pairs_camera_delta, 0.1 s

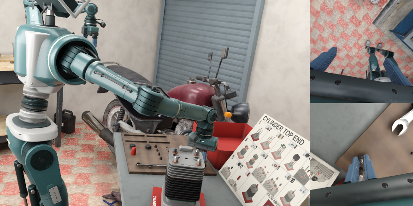R 180 245 1330, -10 96 26, -91 -19 35, 12. L -359 -298 1807, -11 96 26, 56 28 -78, 110. Base. Camera 592, 12 -96 -26

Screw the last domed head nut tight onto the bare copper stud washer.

R: position x=+0 y=-1 z=-1 grip=-12 | L: position x=+0 y=+0 z=+0 | base forward=+0 left=+0 turn_left=+0.0
